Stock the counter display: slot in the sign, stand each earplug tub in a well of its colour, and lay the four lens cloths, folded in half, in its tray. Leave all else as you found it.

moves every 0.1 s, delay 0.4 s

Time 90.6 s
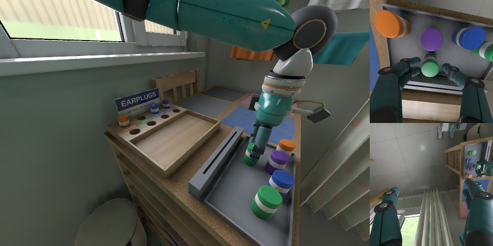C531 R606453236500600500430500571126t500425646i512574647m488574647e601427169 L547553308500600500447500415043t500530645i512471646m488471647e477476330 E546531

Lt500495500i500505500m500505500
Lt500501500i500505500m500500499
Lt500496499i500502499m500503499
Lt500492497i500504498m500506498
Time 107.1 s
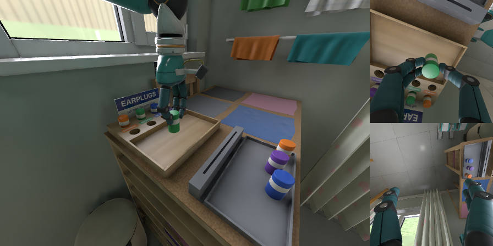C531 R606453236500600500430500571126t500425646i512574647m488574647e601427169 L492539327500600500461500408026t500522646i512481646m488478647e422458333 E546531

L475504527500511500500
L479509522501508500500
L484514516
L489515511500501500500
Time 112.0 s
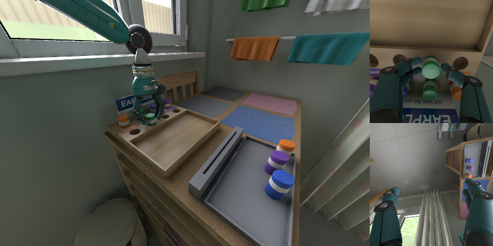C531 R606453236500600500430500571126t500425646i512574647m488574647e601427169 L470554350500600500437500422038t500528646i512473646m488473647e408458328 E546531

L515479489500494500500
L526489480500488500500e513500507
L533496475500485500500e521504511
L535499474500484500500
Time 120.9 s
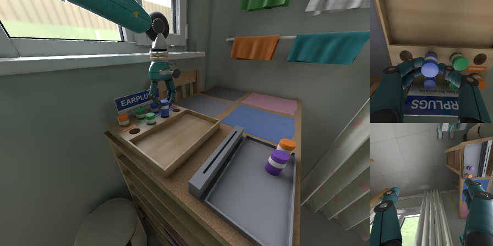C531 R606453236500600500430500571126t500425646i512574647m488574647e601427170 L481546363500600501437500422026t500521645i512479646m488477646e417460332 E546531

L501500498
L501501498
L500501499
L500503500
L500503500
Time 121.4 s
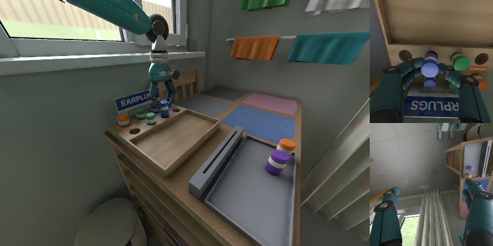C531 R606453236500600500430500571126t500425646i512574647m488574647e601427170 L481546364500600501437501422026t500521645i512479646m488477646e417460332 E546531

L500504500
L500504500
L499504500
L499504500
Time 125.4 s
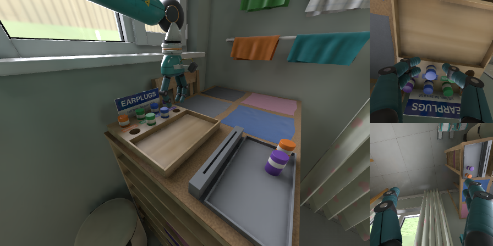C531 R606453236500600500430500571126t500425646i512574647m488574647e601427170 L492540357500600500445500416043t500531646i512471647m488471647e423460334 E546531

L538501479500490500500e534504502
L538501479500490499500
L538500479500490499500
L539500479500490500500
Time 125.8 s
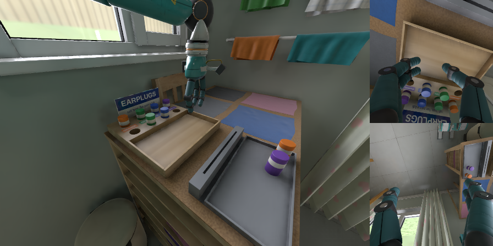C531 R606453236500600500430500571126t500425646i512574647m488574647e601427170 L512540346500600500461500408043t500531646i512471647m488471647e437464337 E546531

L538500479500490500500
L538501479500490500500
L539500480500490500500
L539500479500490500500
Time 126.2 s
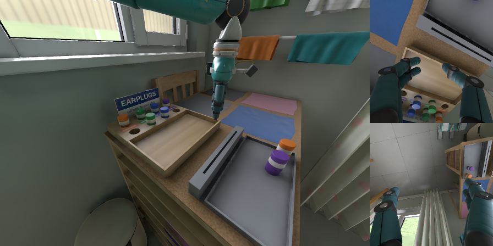C531 R606453236500600500430500571126t500425646i512574647m488574647e601427170 L527540338500600500474500404043t500531646i512471647m488471647e452466337 E546531

L538500479500491499500
L538500479500491499500
L537501480500490500500
L534501482501491500500
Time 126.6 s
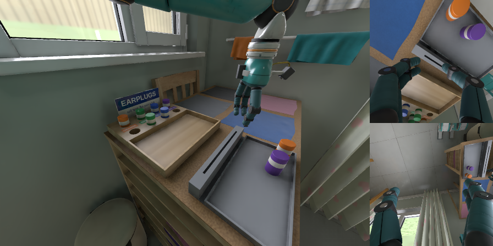C531 R606453236500600500430500571126t500425646i512574647m488574647e601427170 L546540327500600500491500400043t500531646i512471647m488471647e469469334 E546531

L527506484501494499500
L520511487500497499500
L512513491
L507511495
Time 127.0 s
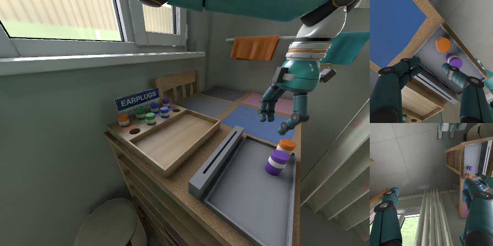C531 R606453236500600500430500571126t500425646i512574647m488574647e601427170 L562540318499600500506500400043t500531646i512471647m488471647e486471327 E546531

L503506498
hold
hold
L500503499
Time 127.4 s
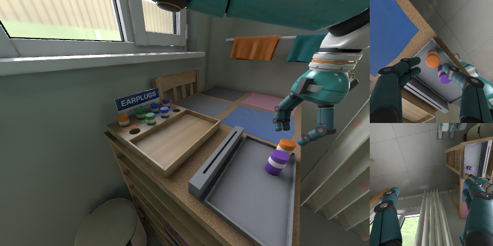C531 R606453236500600500430500571126t500425646i512574647m488574647e601427170 L570545313500600500510500400043t500531646i512471647m488471647e495474320 E546531

L500506498500499500500
L499509497
L499511497
L500512498
L500510500
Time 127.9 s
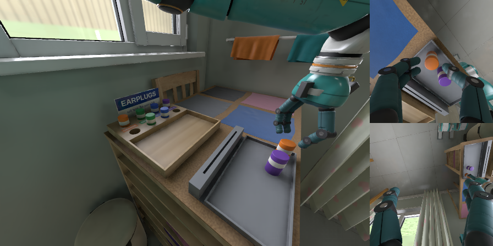C531 R606453236500600500430500571126t500425646i512574647m488574647e601427170 L571546313500600500510500400043t500531646i512471647m488471647e496475319 E546531

L500508500
L500506500
hold
hold
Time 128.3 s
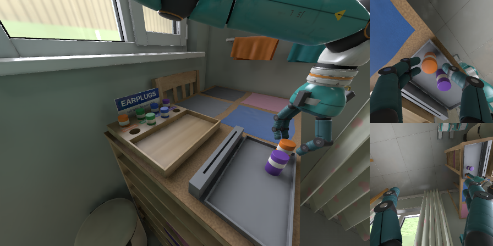C531 R606453236500600500430500571126t500425646i512574647m488574647e601427170 L570551312500600500511500401043t500531646i512471647m488471647e497477319 E546531

hold
Lt500494500i500505500m500505500
hold
Lt500494500i500505500m500505500
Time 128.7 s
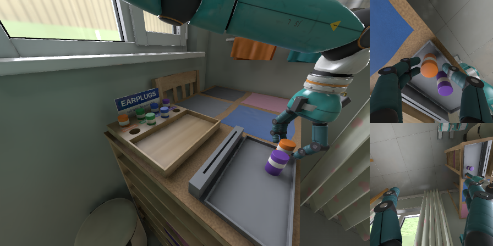C531 R606453236500600500430500571126t500425646i512574647m488574647e601427170 L570553312500600500511500401043t500531646i512471647m488471647e497479318 E546531

Lt500494500i500505500m500505500
Lt500494500i500505500m500505500
Lt500499500i500505500m500502500
Lt500498499i500501500
Lt500494498i500502499m500504499
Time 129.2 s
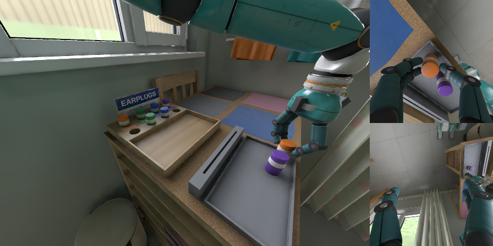C531 R606453236500600500430500571126t500425646i512574647m488574647e601427170 L570553312500600500511500401031t500524646i512476646m488475647e497479318 E546531

Lt500490497i500504498m500507498
Lt500488496i500507498m500509497
hold
hold
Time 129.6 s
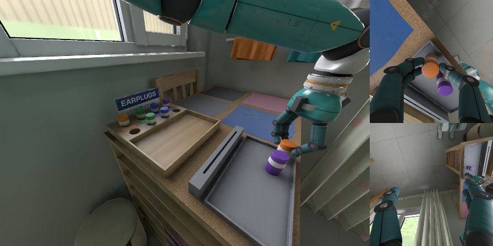C531 R606453236500600500430500571126t500425646i512574647m488574647e601427170 L570553312500600500511500401028t500523646i512478647m488477647e497479318 E546531

L500493500i500507498
L500485500
L500476500
L498471500500501500500
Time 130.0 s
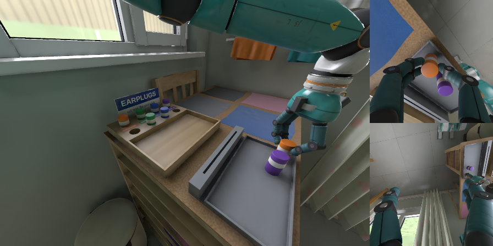C531 R606453236500600500430500571126t500425646i512574647m488574647e601427170 L570553312500600500511500401026t500521645i512479646m488477647e497479318 E546531

L487472503500503500500
L474477506500505500500
L465487508500507500500
L460496508500509501500
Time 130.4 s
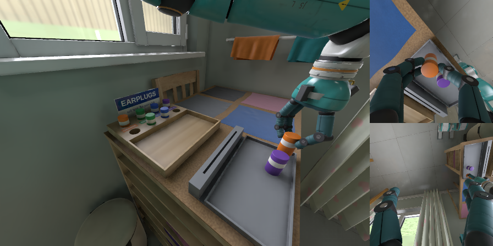C531 R606453236500600500430500571126t500425646i512574647m488574647e601427170 L570547312500600500511500401026t500521645i512479646m488477647e496475319 E546531

L459501508499509501500
L459501509499509500500
L459501509500509500500
L459500509500508501500e463491511
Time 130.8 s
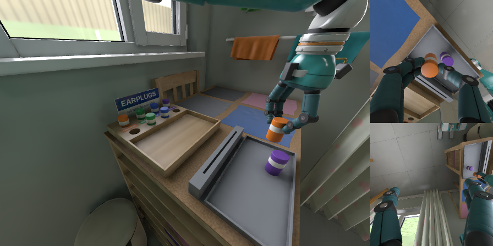C531 R606453236500600500430500571126t500425646i512574647m488574647e601427170 L558538314501600501502501400026t500521645i512479646m488477647e486469327 E546531

L459500509499508501500
L459500509499509501500
L459501508500509501500
L459501508500509500500
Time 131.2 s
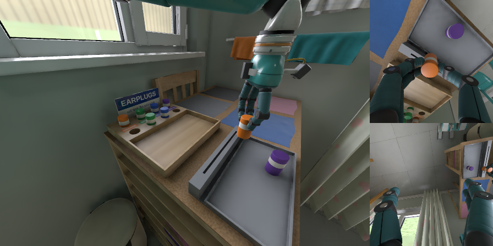C531 R606453236500600500430500571126t500425646i512574647m488574647e601427170 L540538318501600501488501401026t500521645i512479646m488477647e469468334 E546531

L459501509500509500500
L459500509500508501500
L459500509500508501500
L459500509499509500500
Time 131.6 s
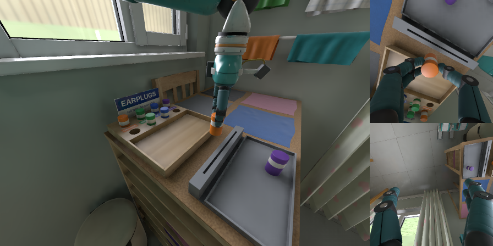C531 R606453236500600500430500571126t500425646i512574647m488574647e601427169 L524538322500600500476500403026t500521645i512479646m488477647e451464337 E546531

L459501509499509500500
L460500509500508500500
L460500509500508501500
L459500509500509501500
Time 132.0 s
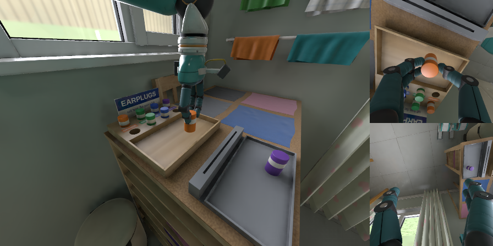C531 R606453236500600500430500571126t500425646i512574647m488574647e601427169 L506538326500600501464501407026t500521645i512479646m488477647e433461336 E546531

L459501508500509500500
L460501509500508500500
L461502509500508501500
L464504508500508501500
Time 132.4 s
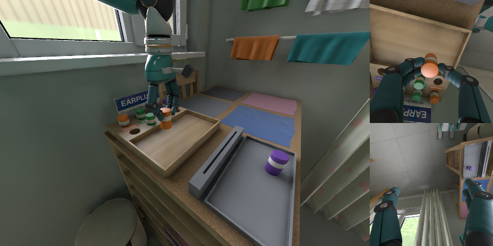C531 R606453236500600500430500571126t500425646i512574647m488574647e601427170 L485539330500600500450500413026t500521645i512479646m488477647e416456331 E546531

L472510506
L481515504
L487514503500500500500
L491510502
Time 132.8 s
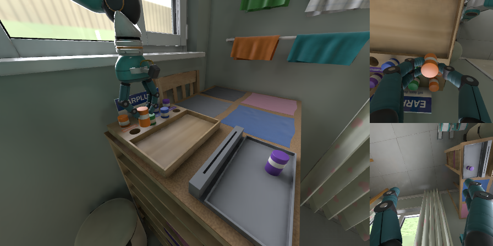C531 R606453236500600500430500571126t500425646i512574647m488574647e601427170 L468540334500600500439500421026t500521645i512479646m488477647e402449322 E546531

L496505501
L499502501
hold
hold
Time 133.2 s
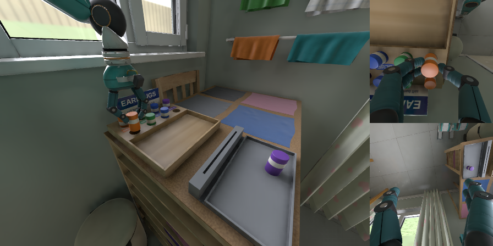C531 R606453236500600500430500571126t500425646i512574647m488574647e601427170 L459545336500600500437500422026t500521645i512479646m488477647e398447319 E546531

L500500500500500499500
hold
L499501500501500499500
L500502500
L500503500
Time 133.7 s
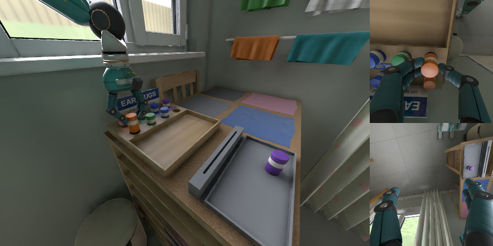C531 R606453236500600500430500571126t500425646i512574647m488574647e601427170 L459546336500600500437500422026t500521645i512479646m488477647e397447319 E546531

L500504500
L500505500
L500504500
L500504500
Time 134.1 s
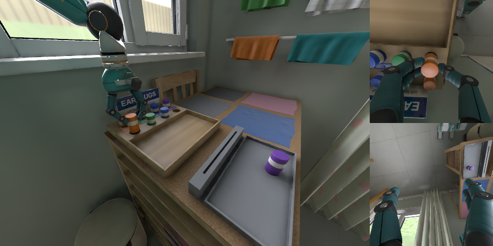C531 R606453236500600500430500571126t500425646i512574647m488574647e601427170 L459547336501600501437502422026t500521645i512479646m488477647e397447318 E546531

L500504500
L500503500
Lt500491497m500509497
hold
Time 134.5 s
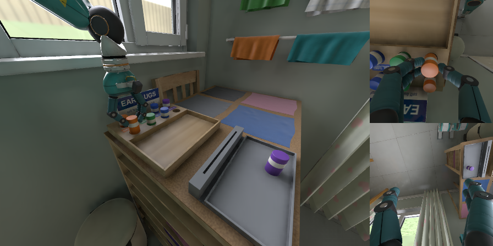C531 R606453236500600500430500571126t500425646i512574647m488574647e601427170 L459548336501600501437502422026t500521645i512479646m488477647e397448319 E546531

hold
L500502500
L500504500
L500505500
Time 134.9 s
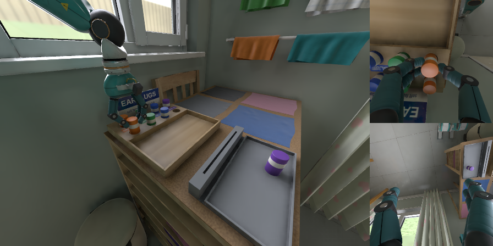C531 R606453236500600500430500571126t500425646i512574647m488574647e601427170 L459550336501600501437502422026t500521645i512479646m488477647e398448319 E546531

L500505500
L500505500
L500505500
hold
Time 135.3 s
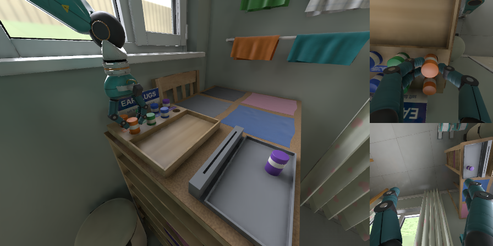C531 R606453236500600500430500571126t500425646i512574647m488574647e601427170 L459551336501600501437502422026t500521645i512479646m488477646e398449320 E546531

L500501500
hold
hold
Lt500495499i500504499m500505499
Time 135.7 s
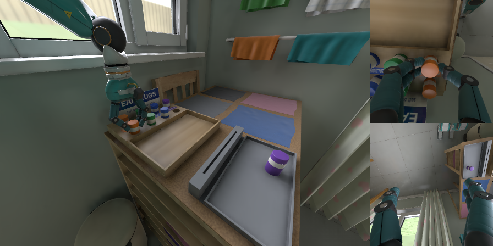C531 R606453236500600500430500571126t500425646i512574647m488574647e601427170 L459553336501600501437502422026t500521645i512479646m488477646e399450320 E546531

Lt500501500i500501500m500501500
Lt500502500i500498500m500499500
Lt500502500i500497500m500497500
Lt500503500i500496500m500496500
Lt500505500i500495500m500495500
Li500497500m500498500
hold
Lm500501500
hold
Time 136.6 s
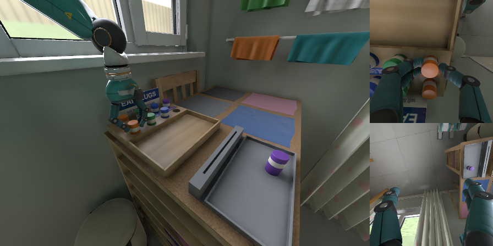C531 R606453236500600500430500571126t500425646i512574647m488574647e601427170 L459553336501600501437502422032t500524646i512476646m488474647e399450320 E546531

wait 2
L500492500t500502500i500498500m500498500
L501483500
L502475499t500502500i500498500
L506472497
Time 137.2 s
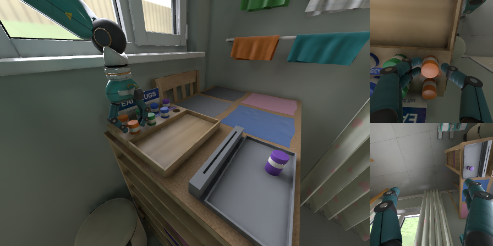C531 R606453236500600500430500571126t500425646i512574647m488574647e601427170 L459553336501600501437502422038t500528646i512473646m488472647e399450320 E546531

L519479493499499500500
L533489488499498500500
L540497486500498501500e526513522
L543500487500498501500e533515524
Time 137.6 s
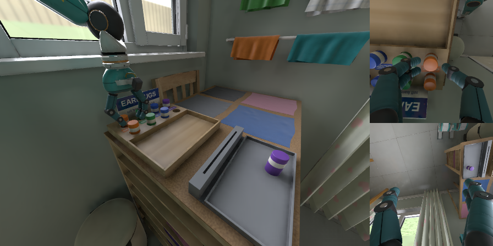C531 R606453236500600500430500571126t500425646i512574647m488574647e601427170 L460545336501600501437502422042t500530646i512471646m488471647e397447318 E546531

L543500487500497500500
L542500486500497500500
L542501486500497500500
L543501486500497500500
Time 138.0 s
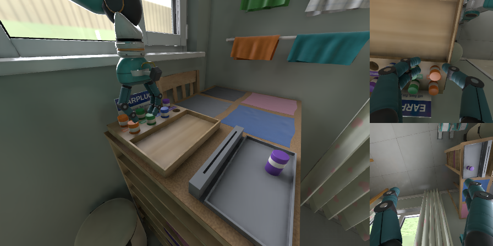C531 R606453236500600499430500571126t500425646i512574647m488574647e601427170 L474540331501600501439501421043t500530646i512471646m488471647e403449323 E546531

L543500486500498500500
L543500486500498500500
L542500486500497499500
L542501486500497499500e543508503
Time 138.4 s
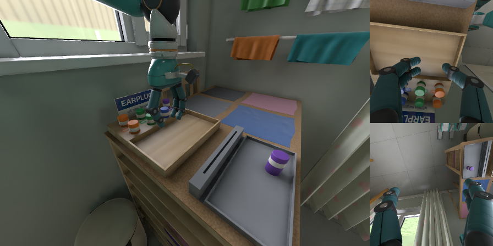C531 R606453236500600500430500571126t500425646i512574647m488574647e601427170 L493540325500600501443501418043t500530646i512471646m488471647e419457333 E546531

L543500487500498500500
L543500487500498500500
L542501486500497500500
L542500486500497499500
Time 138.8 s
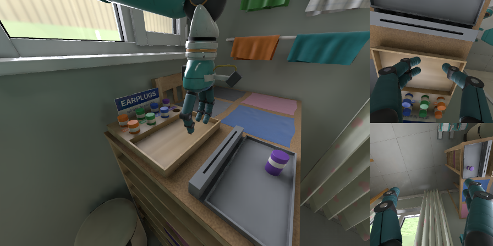C531 R606453236500600500430500571126t500425646i512574647m488574647e601427170 L512540318501600500447501415043t500530646i512471646m488471647e438464337 E546531

L542500486500497499500
L543500486500497500500
L541500486500498500500
L538501487500498500500
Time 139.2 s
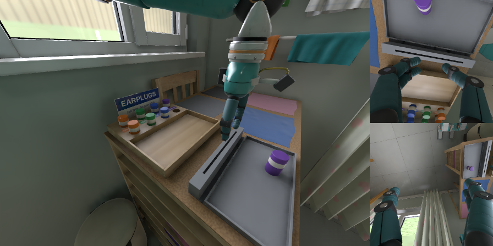C531 R606453236500600500430500571126t500425646i512574647m488574647e601427170 L529540313500600500449500414043t500530646i512471646m488471647e458467336 E546531

L530506489
L522511490501499499500
L513513492
L507511495
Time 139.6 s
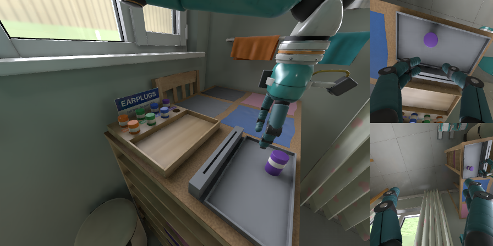C531 R606453236500600500430500571126t500425646i512574647m488574647e601427170 L549540306500600500453500412043t500530646i512471646m488471647e476470331 E546531

L503507498
hold
hold
hold
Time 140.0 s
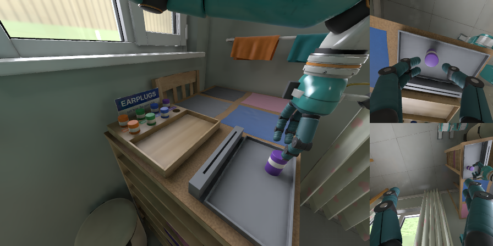C531 R606453236500600500430500571126t500425646i512574647m488574647e601427170 L558545302500600500455500411043t500530646i512471646m488471647e487473326 E546531

L500502499
L499506499
L499510500
L499511500
L499511500
